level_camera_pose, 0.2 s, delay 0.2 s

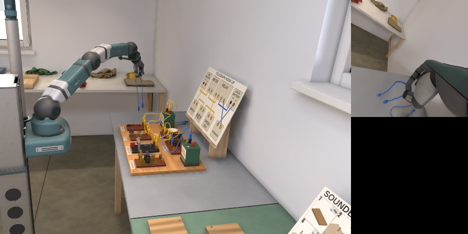R -206 456 2020, 7 100 0, 38 -3 92, 0, tips 18 39 107, 19 52 108, 7 44 66. Base. Camera 755, 2 33 94, 100 -7 0
R449614755507600500538497592000t500500500i500500500m500500500 B500500500

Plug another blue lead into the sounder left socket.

Rt500504498i501497498
